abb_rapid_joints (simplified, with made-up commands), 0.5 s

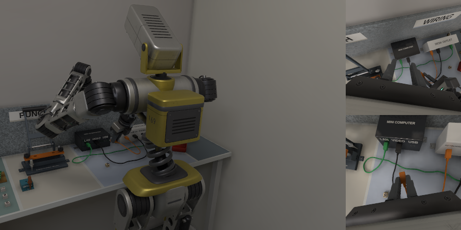R joints 72 21 -101 110 -140 70 -104, 417 13 98, 44 20 -88, 41 -91 0, 14. L joints 51 25 -34 108 46 -105 22, 511 125 268, 43 -20 -88, -43 -90 0, 37. Torso joints 476. Base. Camera -860 549 707, 78 -54 -32, -54 -84 8
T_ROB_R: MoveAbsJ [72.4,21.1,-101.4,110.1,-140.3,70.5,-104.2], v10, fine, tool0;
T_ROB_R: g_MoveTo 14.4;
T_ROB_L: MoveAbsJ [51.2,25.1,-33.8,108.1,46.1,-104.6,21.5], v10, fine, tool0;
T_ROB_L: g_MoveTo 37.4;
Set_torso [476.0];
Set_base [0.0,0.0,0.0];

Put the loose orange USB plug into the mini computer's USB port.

T_ROB_R: MoveAbsJ [67.5,12.1,-99.4,90.0,-142.4,73.0,-93.3], v200, fine, tool0;
T_ROB_R: g_MoveTo 0.4;
Set_base [-0.1,-0.1,0.0];
